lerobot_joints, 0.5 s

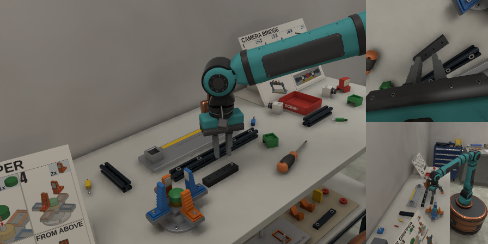R joints -45 3 104 0 74 70, 492 438 97, 0 0 -100, 41 91 0, 23. Camera -116 944 620, 75 -47 -47, -57 -81 -9
{"j1.pos": -45.4, "j2.pos": 2.6, "j3.pos": 103.6, "j4.pos": 0.2, "j5.pos": 73.6, "j6.pos": 69.7, "grip.pos": 21}

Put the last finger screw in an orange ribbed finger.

{"j1.pos": -41.2, "j2.pos": 1.5, "j3.pos": 108.2, "j4.pos": 0.1, "j5.pos": 70.3, "j6.pos": 39.4, "grip.pos": 21}
